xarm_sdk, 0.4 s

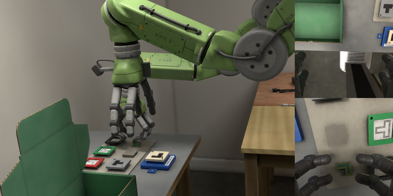R 497 -129 41, 7 -1 -100, 99 -10 7, 37, tips 18 -26 131, 18 27 130, -18 26 131, -18 -27 131. L 352 175 217, 0 0 -100, 0 -100 0, 126, tips 18 74 147, 18 -74 147, -18 -74 147, -18 74 147. Base. Camera 18 953 495, 35 -90 -26, -94 -33 -9
right.set_servo_cartesian([497.4, -128.9, 41.0, 176.2, 0.1, 84.3])
right.set_gripper_position(250)
right.move_thumb(18.4, -26.4, 130.6)
right.move_index(18.4, 26.6, 130.5)
right.move_middle(-18.4, 26.2, 130.6)
right.move_ring(-18.4, -26.8, 130.5)
left.set_servo_cartesian([352.1, 175.0, 216.8, 179.9, 0.0, 0.0])
left.set_gripper_position(850)
left.move_thumb(18.4, 74.0, 146.6)
left.move_index(18.4, -74.1, 146.5)
left.move_middle(-18.4, -74.1, 146.5)
left.move_ring(-18.4, 74.1, 146.5)
base.move(0.0, 0.0, 0.0)

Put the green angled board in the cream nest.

right.set_servo_cartesian([495.8, -130.4, 12.3, 175.5, 0.1, 92.1])
right.move_index(18.4, 26.2, 130.4)
right.move_middle(-18.4, 26.4, 130.6)
right.move_ring(-18.4, -27.1, 130.6)
left.set_servo_cartesian([352.2, 174.8, 216.8, 179.9, 0.0, 0.0])
base.move(0.1, 0.0, 0.0)
